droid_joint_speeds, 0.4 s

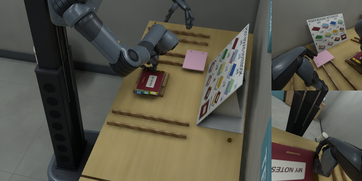R joints 44 23 -77 94 83 -71 -80, 324 59 47, 1 -1 -100, -87 49 -2, 3, tips 17 32 106, 25 60 108, 6 44 71, -13 40 63. L joints -16 67 -8 118 85 -43 6, 436 299 158, -17 -45 -88, -96 27 5, 96, tips 17 12 122, 29 -105 124, 6 -107 125, -18 -107 121. Torso joints 851. Base. Camera 551 -1443 1288, -14 73 -67, 98 17 -2

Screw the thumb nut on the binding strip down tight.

[-0.67, 0.42, 0.16, 0.59, -1.24, 0.84, 1.95, 1.00, 0.000, 0.000, 0.000, 0.000, -0.005, 0.000, 0.000, 0.000, -0.010, 0.000, 0.000, -0.012, 0.01, 0.00, -0.01, 0.00, 0.00, 0.00, 0.00, 0.00, 0.000, 0.000, 0.000, 0.000, 0.000, 0.000, 0.000, 0.000, 0.000, 0.000, 0.000, 0.000, 0.000, 0.000, 0.000, 0.000]
